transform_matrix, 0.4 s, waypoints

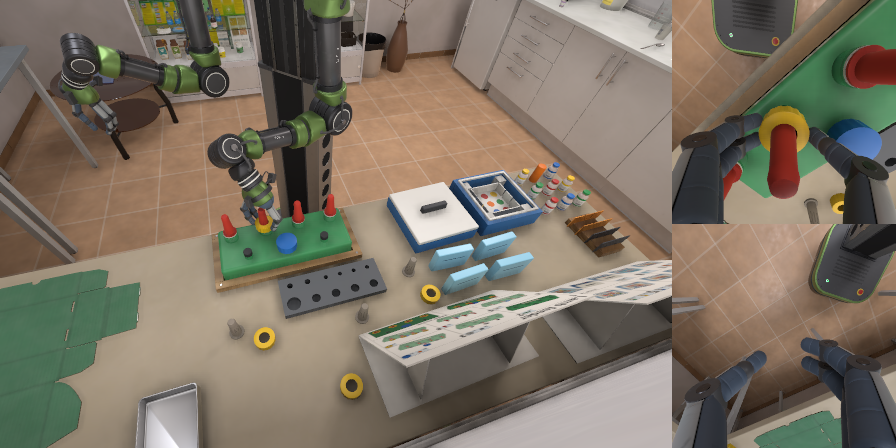R 397 -391 212, 0 0 -100, -37 93 0, 37, tips 0 -28 146, 12 27 147, -12 26 147. L 371 208 101, 1 1 -100, -3 100 1, 47, tips 0 33 146, 12 -31 147, -12 -30 146. Base. Camera 778 655 814, -56 -29 -78, -50 86 4
right matrix: -0.928 -0.373 -0.001 0.397 -0.373 0.928 0.000 -0.391 0.001 0.000 -1.000 0.212; gripper: 0.037; thumb: 0.000 -0.028 0.146; index: 0.012 0.027 0.147; middle: -0.012 0.026 0.147
left matrix: -1.000 -0.029 0.008 0.371 -0.029 1.000 0.008 0.208 -0.008 0.008 -1.000 0.101; gripper: 0.047; thumb: 0.000 0.033 0.146; index: 0.012 -0.031 0.147; middle: -0.012 -0.030 0.146
base: 0.000 0.000 0.000

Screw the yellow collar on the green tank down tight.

right matrix: -0.928 -0.373 -0.001 0.397 -0.373 0.928 0.000 -0.390 0.001 0.000 -1.000 0.212; gripper: 0.038; thumb: 0.000 -0.029 0.146
left matrix: -0.925 0.379 0.000 0.371 0.379 0.925 0.004 0.208 0.002 0.004 -1.000 0.101; gripper: 0.029; thumb: 0.000 0.015 0.140; index: 0.012 -0.018 0.144; middle: -0.012 -0.018 0.144
